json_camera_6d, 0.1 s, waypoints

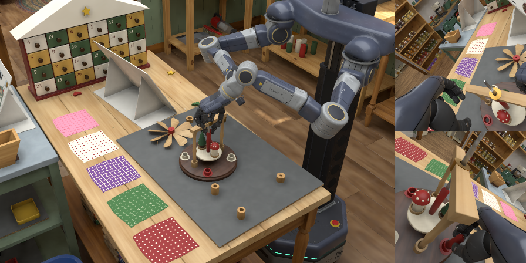R 47 1 1801, -2 84 55, -93 19 -32, 8, tips 15 33 125, 24 57 126, 6 56 125, -10 43 56, -22 42 51. L 46 -29 1573, 1 80 60, 100 0 -1, 36, tips 15 -21 125, 23 -72 125, 6 -72 125, -10 -40 66, -22 -39 59. Base. Camera 1166, 0 -80 -60
{"right": {"position": [0.047, 0.001, 1.801], "rotation": [0.368, 0.516, -0.773, -0.929, 0.186, -0.318], "gripper": 0.008, "thumb": [0.015, 0.033, 0.125], "index": [0.024, 0.057, 0.126], "middle": [0.006, 0.056, 0.125], "ring": [-0.010, 0.043, 0.056], "little": [-0.022, 0.042, 0.051]}, "left": {"position": [0.046, -0.029, 1.573], "rotation": [0.013, -0.596, 0.803, 1.000, 0.004, -0.013], "gripper": 0.036, "thumb": [0.015, -0.021, 0.125], "index": [0.023, -0.072, 0.125], "middle": [0.006, -0.072, 0.125], "ring": [-0.010, -0.040, 0.066], "little": [-0.022, -0.039, 0.059]}, "base": [0.000, 0.000, 0.000]}

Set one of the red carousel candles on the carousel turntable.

{"right": {"position": [0.047, 0.001, 1.801], "rotation": [0.374, 0.515, -0.771, -0.927, 0.190, -0.323], "gripper": 0.000, "thumb": [0.015, 0.033, 0.125], "index": [0.024, 0.057, 0.126], "middle": [0.006, 0.057, 0.125], "ring": [-0.011, 0.042, 0.056], "little": [-0.021, 0.041, 0.052]}, "left": {"position": [0.047, -0.029, 1.573], "rotation": [0.016, -0.597, 0.802, 1.000, 0.008, -0.015], "gripper": 0.035, "thumb": [0.015, -0.021, 0.125], "index": [0.024, -0.071, 0.125], "middle": [0.006, -0.072, 0.125], "ring": [-0.010, -0.040, 0.065], "little": [-0.021, -0.039, 0.059]}, "base": [0.000, 0.000, 0.000]}
